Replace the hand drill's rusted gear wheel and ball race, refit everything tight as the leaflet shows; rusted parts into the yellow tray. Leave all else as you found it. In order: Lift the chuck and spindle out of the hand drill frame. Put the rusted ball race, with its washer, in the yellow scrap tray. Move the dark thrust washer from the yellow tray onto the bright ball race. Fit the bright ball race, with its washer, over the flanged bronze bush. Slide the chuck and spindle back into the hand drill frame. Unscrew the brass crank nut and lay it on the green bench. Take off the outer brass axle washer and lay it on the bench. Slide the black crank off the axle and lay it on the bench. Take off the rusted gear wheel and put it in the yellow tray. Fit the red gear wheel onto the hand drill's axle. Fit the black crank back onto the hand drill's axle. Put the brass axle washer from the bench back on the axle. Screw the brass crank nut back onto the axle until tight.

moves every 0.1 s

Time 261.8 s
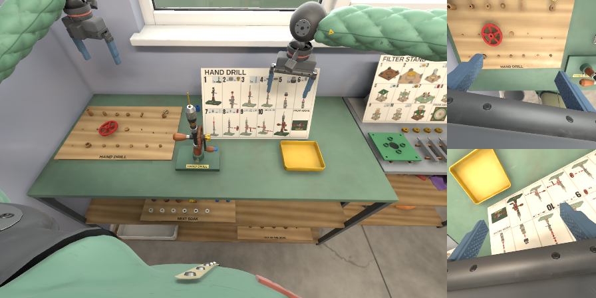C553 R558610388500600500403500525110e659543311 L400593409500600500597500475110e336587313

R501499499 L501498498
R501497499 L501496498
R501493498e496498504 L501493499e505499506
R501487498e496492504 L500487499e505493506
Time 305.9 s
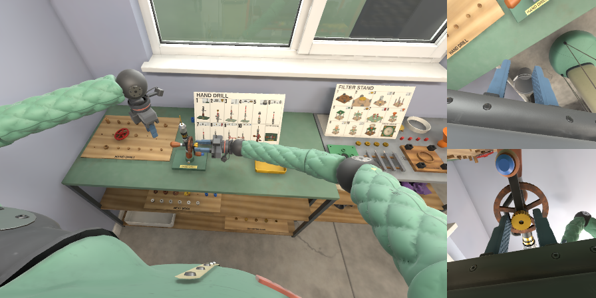C553 R469693397400500505495493400035e606632318 L435648376500600500566500425034e332592303

R500498499446500503500
R500498499446499503500e487478519
R500498498446499503500
R501497499447500503500
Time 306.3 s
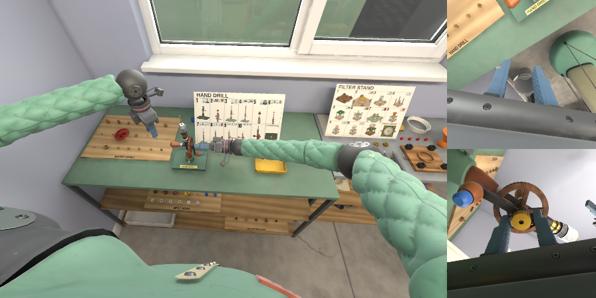C553 R469692397400500505497424435035e605623324 L435648376500600500566500425034e332592302

R501498498446500503500
R501498499446499503500
R500498498448499503500
R500498499469500501500e485489510
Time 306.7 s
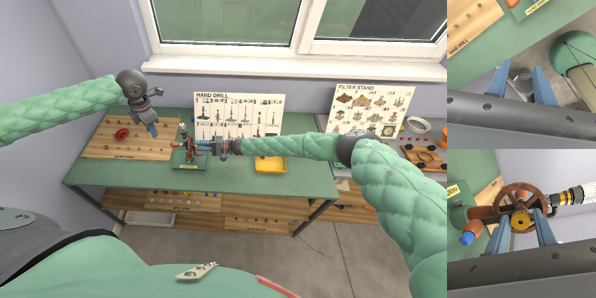C553 R469692397400499504500400497035e602615329 L435648376500600500566500425034e332592302

R501499498488500500500
hold
R501499498500500500465
hold
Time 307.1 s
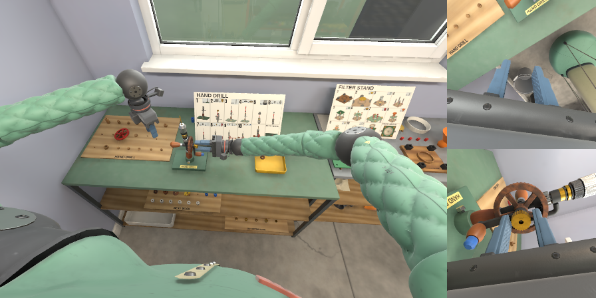C553 R470693397400500505500400508027e602614330 L435648376500600500566500425034e332592302

hold
hold
R500498499504500500500
R500498499524500499500
R500498498544500498500
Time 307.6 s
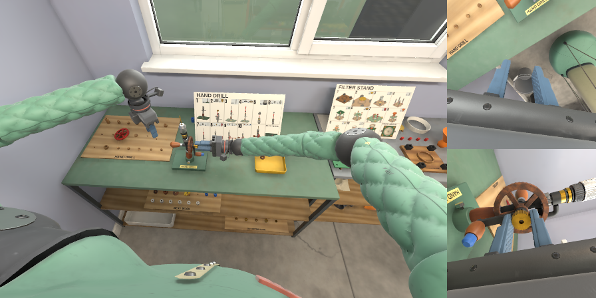C553 R470693397400500504500400495026e602615329 L435648376500600500566500425034e332592302

R501498498555500497500
R501498498558500497500e498522489
R501498498557500498500
R501498498556500498500
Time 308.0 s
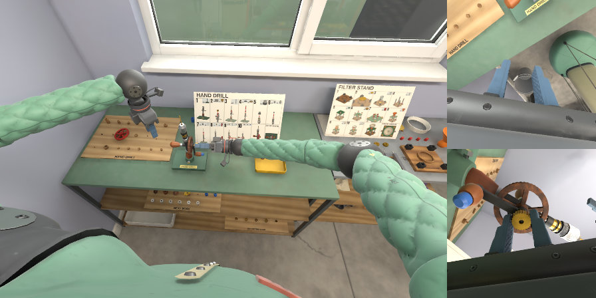C553 R469693397400500505496436423026e605623324 L435648376500600500566500425034e332592302

R501498498556500498500
R501498498557500498500
R501498499557500498500e492521488
R501498499557500497500
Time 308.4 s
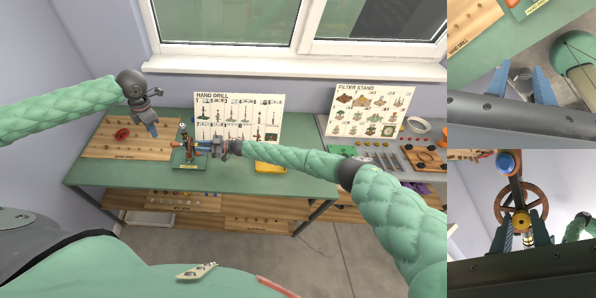C553 R470693397400500505495503400026e607633317 L435648376500600500566500425034e332592302

R501498499556500497500
R501498499557500497500
R501498499556500497500
R501498499556500498500
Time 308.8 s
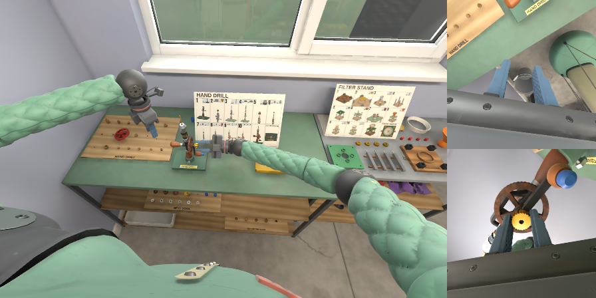C553 R470693397400500505498582443026e606641310 L435648376500600500566500425034e332592303

R501498499558500498500e486518489
R501498499558500497500
R501498499556500497500
R501498499557500498500
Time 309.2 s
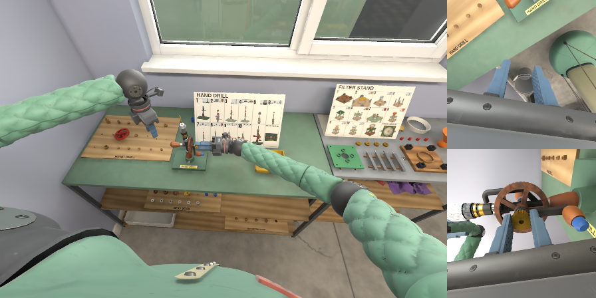C553 R470693397400500504501599513026e604649304 L435648376500600500566500425034e332592303

R501498499557500498500
R501497499557500498500
R501497499557500498500
R501497499558500498500e482514490
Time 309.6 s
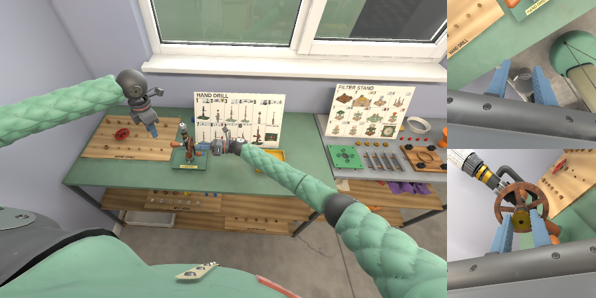C553 R470693397400501505504548587026e600657297 L435648376500600500566500425034e332592303

R501497499557500498500
R501497499553500498510
R501497499533500499509
R501497499512500501500
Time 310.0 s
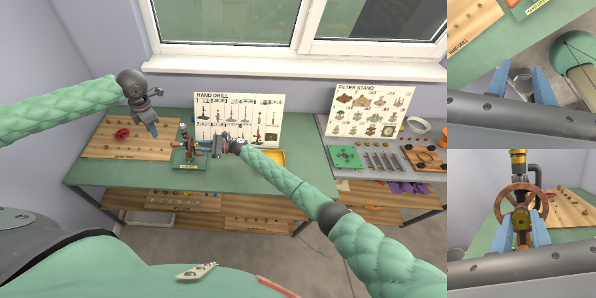C553 R470693397400501505505481598032e596661293 L435648376500600500566500425034e333592303

hold
R500499498496499501500
R500499498477499501500
R500498498456500502500
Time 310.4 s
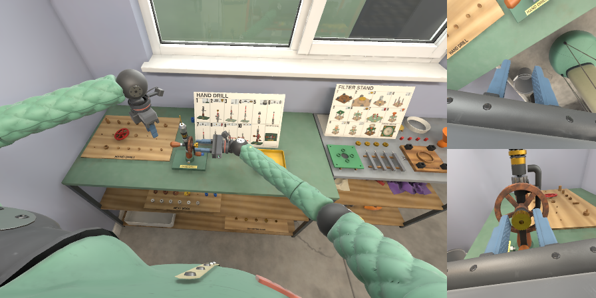C553 R470693397400500504504492600035e596661294 L435648376500600500566500425034e332593303

R501497499445500503500e506484518
R501498499442500503500
R502498499443500503500
R501499498444500503500
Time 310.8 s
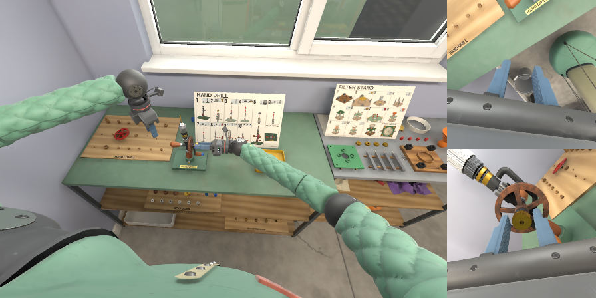C553 R470693397400500505503567574035e601655299 L435648376500600500566500425034e332593303

R500498499443500503500
R500498499444500503500e501480521
R501498499443500503500
R502498499444499503500
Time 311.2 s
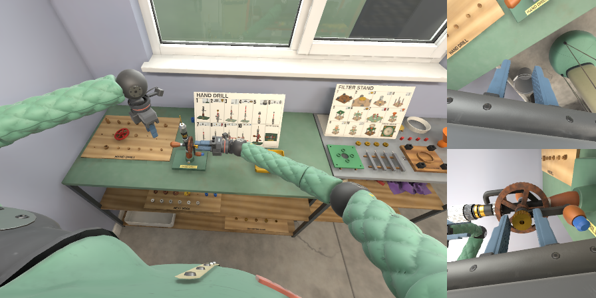C553 R470693397400500505500600500035e604647306 L435648376500600500566500425034e332592303

R501498498443499503500
R501498499443500503500
R501498499443500503500
R500498499444500503500e494478521
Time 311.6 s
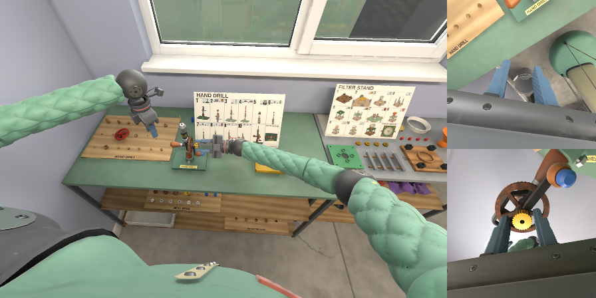C553 R470693397400500505496567426035e606639312 L435648376500600500566500425034e332592303

R500498498444499503500
R501498498443499503500
R501499498443500503500
R500498499444500503500
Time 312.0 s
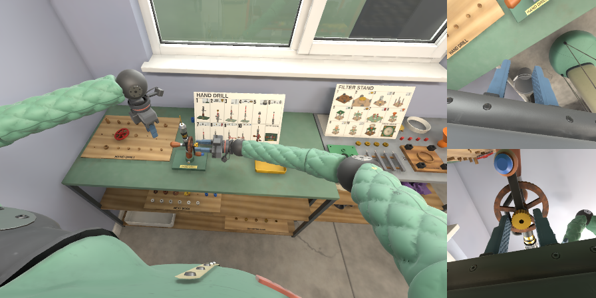C553 R470693397400500505495490401035e607630319 L435648376500600500566500425034e332592302

R500498499443499503500
R500498498444499503500
R500498499444500503500e486479518
R501498498443500503500
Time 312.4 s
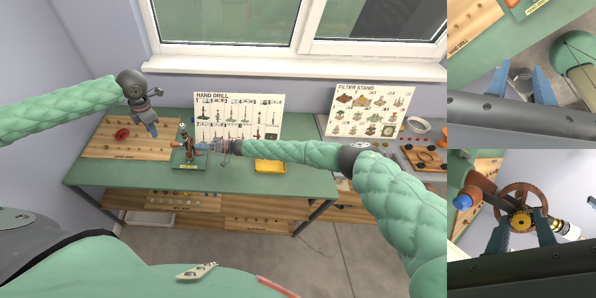C553 R470693397400500505497426432035e605622325 L435648376500600500566500425034e332592302

R501498499443500503500
R501499498447499503500
R500498499466499502500
R501498498487500501500
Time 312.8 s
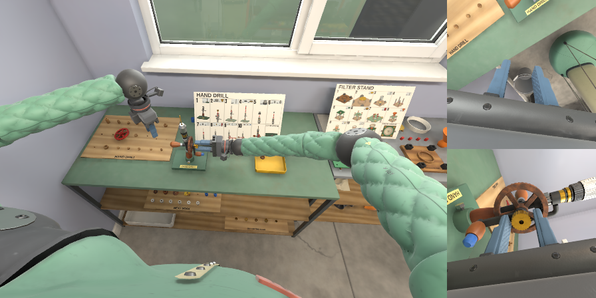C553 R470692397400500504501400506035e602614330 L435648376500600500566500425034e332592302

hold
R501499498
hold
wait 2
R501499498
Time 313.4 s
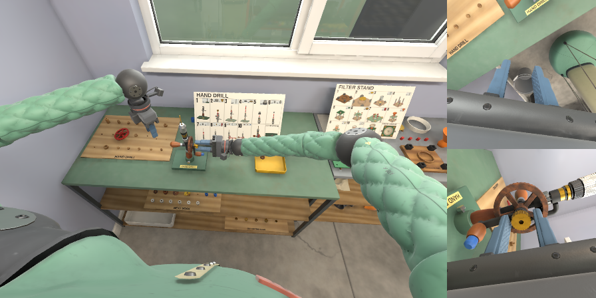C553 R470693397400499505501400508035e602614330 L435648376500600500566500425034e332592302

hold
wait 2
R501498499500500500465
hold
hold
